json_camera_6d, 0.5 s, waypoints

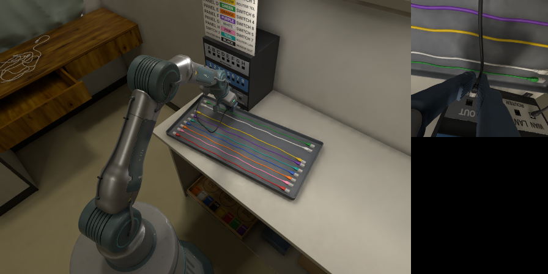R 114 -140 1235, 32 33 89, -72 -52 46, 10. Base. Camera 1681, -9 -63 -77
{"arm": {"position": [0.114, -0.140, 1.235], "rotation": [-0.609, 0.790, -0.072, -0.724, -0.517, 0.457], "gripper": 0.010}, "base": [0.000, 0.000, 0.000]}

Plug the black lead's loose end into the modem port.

{"arm": {"position": [0.128, -0.154, 1.243], "rotation": [-0.628, 0.775, -0.069, -0.713, -0.537, 0.451], "gripper": 0.000}, "base": [0.001, 0.000, -0.001]}
